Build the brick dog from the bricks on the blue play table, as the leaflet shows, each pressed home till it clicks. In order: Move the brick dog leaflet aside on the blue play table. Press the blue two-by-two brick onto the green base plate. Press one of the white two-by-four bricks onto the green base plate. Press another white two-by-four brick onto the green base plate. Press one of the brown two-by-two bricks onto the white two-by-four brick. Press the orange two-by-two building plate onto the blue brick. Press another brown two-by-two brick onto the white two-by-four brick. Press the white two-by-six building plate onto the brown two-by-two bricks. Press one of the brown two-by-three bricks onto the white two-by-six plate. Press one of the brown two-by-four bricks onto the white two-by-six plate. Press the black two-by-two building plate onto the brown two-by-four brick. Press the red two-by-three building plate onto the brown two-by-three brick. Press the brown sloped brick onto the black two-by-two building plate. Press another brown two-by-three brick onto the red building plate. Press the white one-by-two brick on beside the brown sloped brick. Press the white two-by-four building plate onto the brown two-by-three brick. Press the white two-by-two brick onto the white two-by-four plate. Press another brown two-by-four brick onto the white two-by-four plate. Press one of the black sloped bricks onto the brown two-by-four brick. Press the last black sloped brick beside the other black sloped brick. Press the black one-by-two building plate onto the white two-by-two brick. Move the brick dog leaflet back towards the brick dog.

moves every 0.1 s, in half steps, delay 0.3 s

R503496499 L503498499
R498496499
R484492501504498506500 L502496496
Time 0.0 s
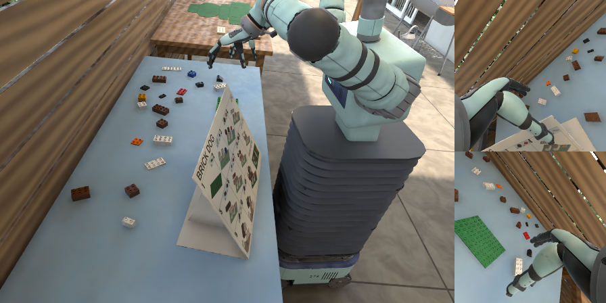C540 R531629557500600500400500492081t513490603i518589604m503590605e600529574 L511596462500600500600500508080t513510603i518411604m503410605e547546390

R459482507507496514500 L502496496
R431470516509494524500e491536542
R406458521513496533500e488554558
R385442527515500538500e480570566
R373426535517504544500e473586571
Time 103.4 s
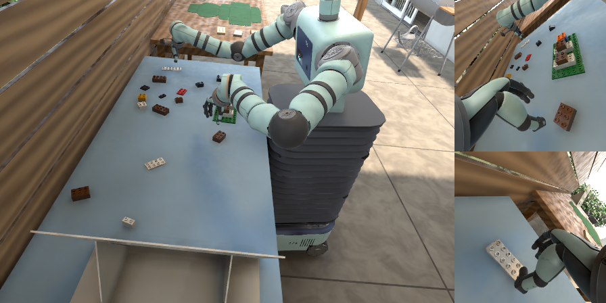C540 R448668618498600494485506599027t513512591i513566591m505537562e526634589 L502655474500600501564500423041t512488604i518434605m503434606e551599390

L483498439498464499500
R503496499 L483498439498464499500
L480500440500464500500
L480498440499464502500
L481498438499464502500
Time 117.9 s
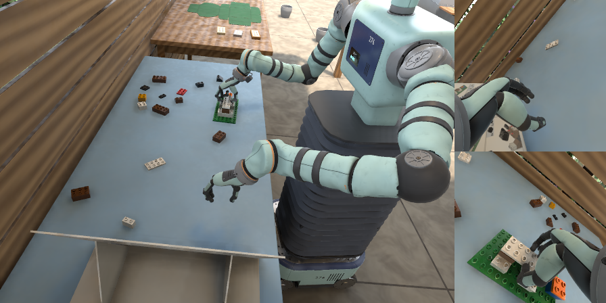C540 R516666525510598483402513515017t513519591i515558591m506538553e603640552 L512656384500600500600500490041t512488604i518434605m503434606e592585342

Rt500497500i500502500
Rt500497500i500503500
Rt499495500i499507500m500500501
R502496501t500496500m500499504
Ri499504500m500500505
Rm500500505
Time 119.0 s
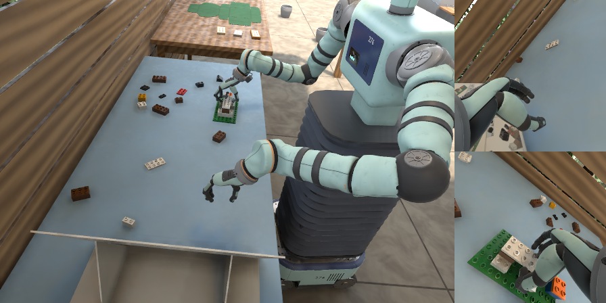C540 R516666525510598482402513515027t513512591i514566592m506537560e603640552 L512656384500600500600500490041t512488604i518434605m503434606e592585342

R502488496
hold
hold
Rt501503500i500497500
Rt501509500i500492500
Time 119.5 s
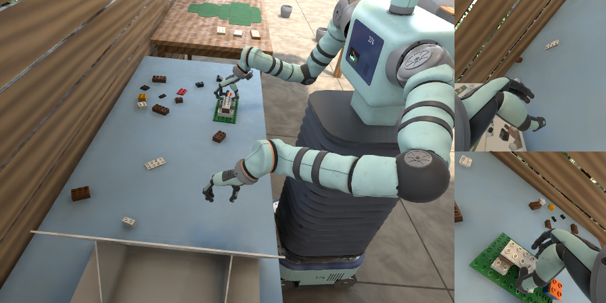C540 R516663524510598482402513515026t513512591i514566592m506536562e602640552 L512656384500600500600500490041t512488604i518434605m503434606e592585342

Rt502512500i501488500
Ri501488500
Ri502489500
Rt500504500i500495500
Rt500505500i501496500
Ri500499500
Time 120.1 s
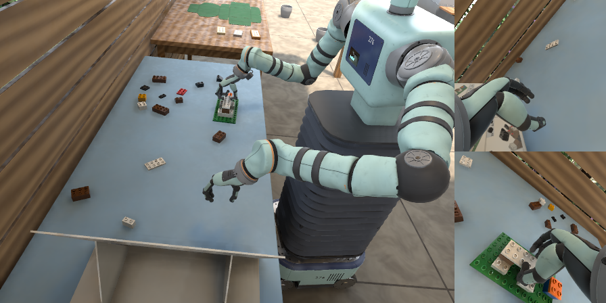C540 R516663524510598482402513515010t515523591i515554592m506536562e602640552 L512656384500600500600500490041t512488604i518434605m503434606e592585342

Rt500499498i501494498m500500499
Rt500498499i500499500m499500500
Rt500502500
Rt501505498i501497498m500500499
Rt500501500i500501500m500500501
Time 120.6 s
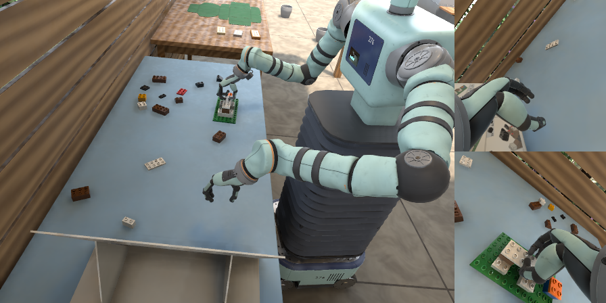C540 R516663524510598482402513515002t515527590i516547591m506536562e602640552 L512656384500600500600500490041t512488604i518434605m503434606e592585342

Rt500501500i500499500
R502498501t500500501i499503501m500500501
R502504501t500501501
R502508501
R502510501
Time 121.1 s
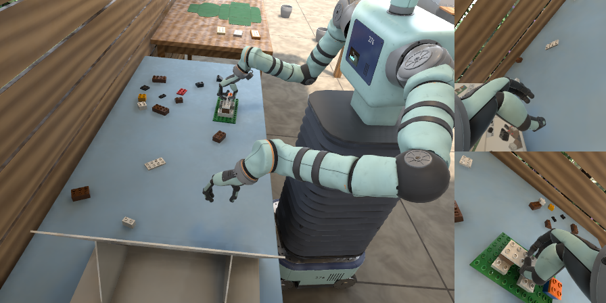C540 R516663524510598482402513515000t515529590i516547591m505536563e602640552 L512656384500600500600500490041t512488604i518434605m503434606e592585342

R502512501
R502516501i500501502
R504520502i500502502
R504522502t500502499i500500501m500500499
R504526500t500505498i500497500m500500497
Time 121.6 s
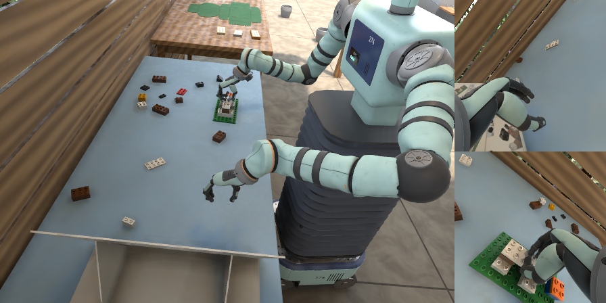C540 R516665524509598482402512515000t515531590i516547589m505536563e602640552 L512655384500600500600500490041t512488604i518434605m503434606e592585342

R504526500501500498500t500508497i500495499
R504526500t501509497i501494500m500500497
Rt501506499i500497502m500500497
Rt500503500i499500503
Rt500500502i499502505m500500497
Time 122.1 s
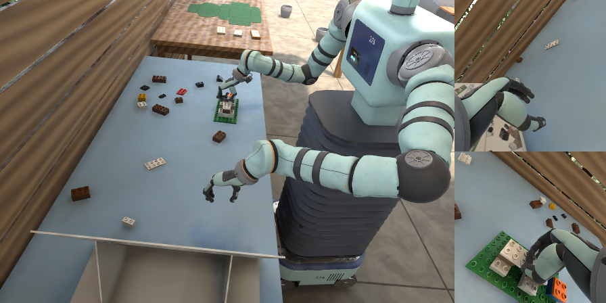C540 R516667524509598482402511515000t515533587i517545586m505536560e603640552 L512656384500600500600500490041t512488604i518434605m503434606e592585342

hold
Rm500501500
R506524501
hold
R504526500
R504528500
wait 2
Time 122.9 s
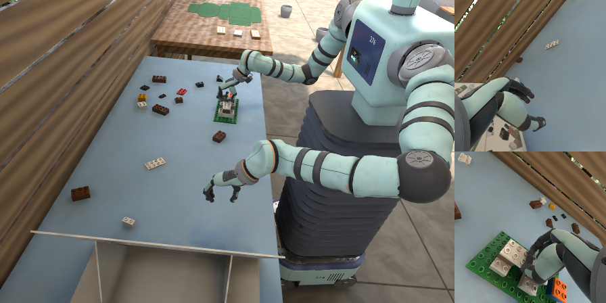C540 R516667524508598482402511515000t515533587i517544585m505537557e603640552 L512656384500600500600500490041t512488604i518434605m503434606e592585342

R506512501t500501502i499502504m500499501
R506500501t500499502i499503504m500500501
R504492500t500496503i499505505m500500502
R504482500t499494502i498507505m500500502
R504466500i498507504m500500502
R504452500t500496501m500500502
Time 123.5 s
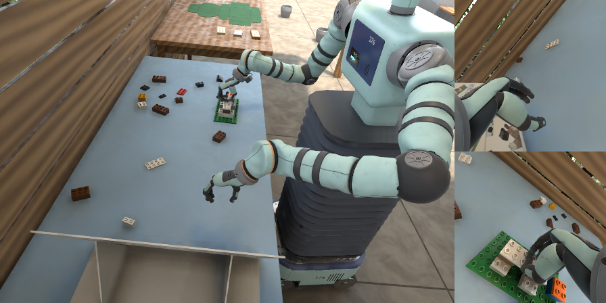C540 R516666524510598482402512515000t515533588i517545587m505537558e602640552 L512656384500600500600500490041t512488604i518434605m503434606e592585342

R502452501m500500502
R499460502
R500472500
R502482501m500500501
R502490501
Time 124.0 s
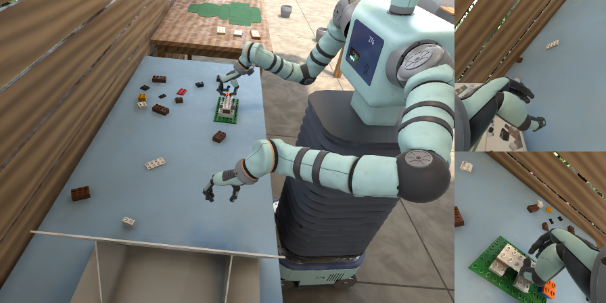C540 R516656524509598483402512515005t515527591i515552592m505537561e599639551 L512655384500600500600500490041t512488604i518434605m503434606e592585342

hold
hold
hold
hold
hold
Rt500498503i499503505m500500504
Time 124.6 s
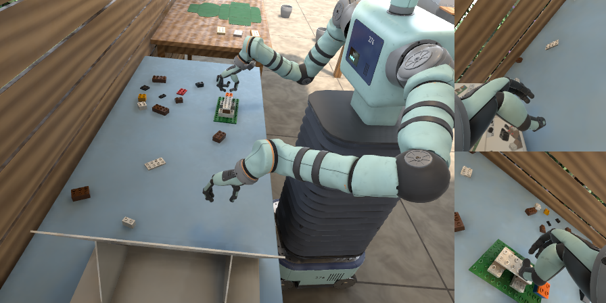C540 R516653524510598483402512515006t515526591i515553592m505537562e598639551 L512655384500600500600500490041t512488604i518434605m503434606e592585342

Rt500488511i498515512m499502517
Rt500476514i500527513m498519536
Rt499468510i501531507m497547539
Ri503520502m498546527
Rt498485499i504511498m500534509
Rt499493498m501518500
hold
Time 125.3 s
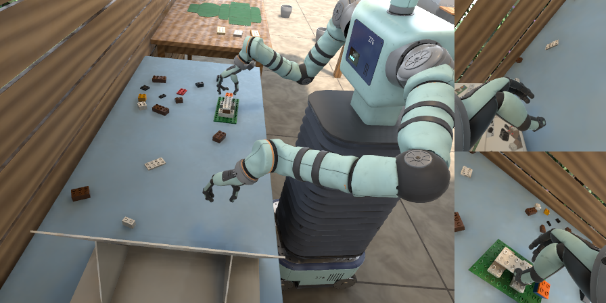C540 R516653524510598483402512515060t514500605i514583606m503562603e598639551 L512656384500600500600500490041t512488604i518434605m503434606e592585342

Ri501501500
R501498498t499507501i500492501m500495500
R501500489t499513501i500486501m500488500
R499502475502504501500t500516501i500485501
R494508453505510503500t500513500i500488500m500489500
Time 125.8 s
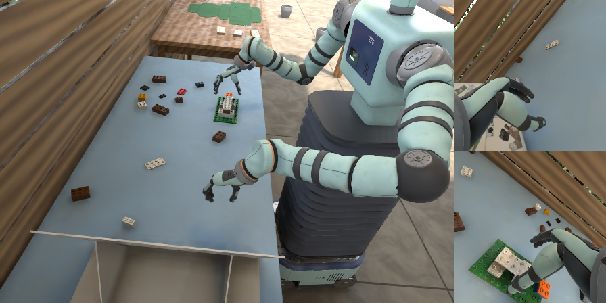C540 R516653524510598483402512515081t513490603i518589604m503589605e598639550 L512656384500600500600500490041t512488604i518434605m503434606e592585342

R492516434507514503500t500505500i500495500m500489500
R490520420509520504500t500505500i500495500m500495500e480506448
R489520411511522505500m500495500e465496461
R488522408513524506500t500506500m500500499e452488470
R488522413513524504500t500501500m500499500e444484464
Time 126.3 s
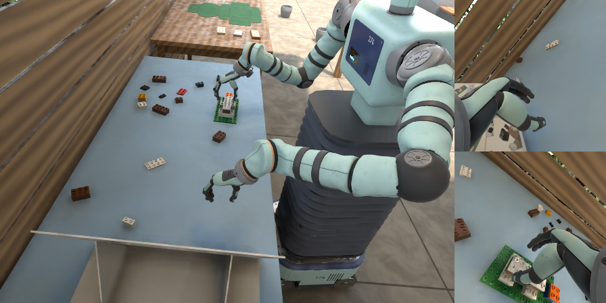C540 R514657512507599486403510524053t513507604i517571605m504572606e595641540 L512656385500600500600500490041t512488604i518434605m503434606e592585342

R489520417512522503500t500503500i500497500m500498500e445482452
R490518424510520502500t500499500i500499500m500498500e460484441
R493514437505514503500e473486441
R495510451504508502500t500499500i500501500e482490454
R497506470e487492472
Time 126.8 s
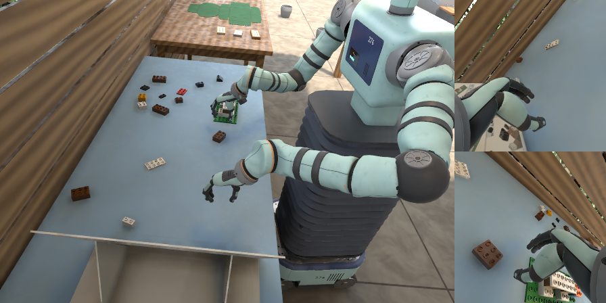C540 R511663487501600498411502545045t513511605i517568605m504570605e582637527 L512656384500600500600500490041t512488604i518434605m503434606e592585342

R499504484e493494488
hold
hold
hold
hold
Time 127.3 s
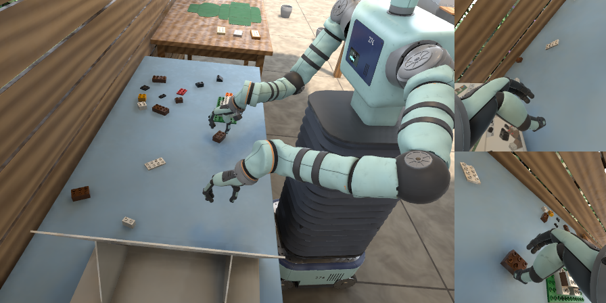C540 R509666477500600501413500550046t513510605i517568605m504569605e580635520 L512655384500600500600500490041t512488604i518434605m503434606e592585342

hold
R502504501
R504512502
R504516502
R502520501
R502518501
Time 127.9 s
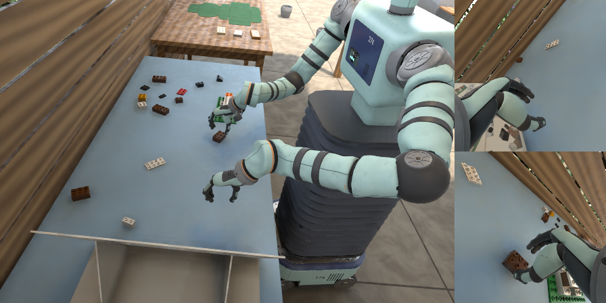C540 R510667477500600500413500550046t513510605i517568605m504569605e580635521 L512656384500600500600500490041t512488604i518434605m503434606e592585342

R501514503t500503500i500497500m500497500
R501510503t500505500i500495500m500495500
R502506501
Rt500505500i500495500m500495500
Rt500504500i500495500m500495500
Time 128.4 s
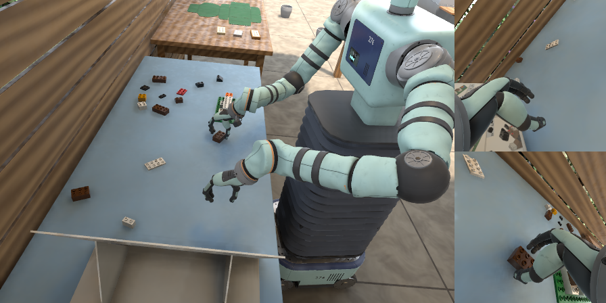C540 R510673477500600500413500550044t513511605i517567605m504567605e580636521 L512656384500600500600500490041t512488604i518434605m503434606e592585342

Rt500504500i500495500m500495500
Rt500504500i500495500m500495500
Rt500504500i500495500m500495500
Rt500501500i500499500m499500500
Rt500510498i500494498m500498499
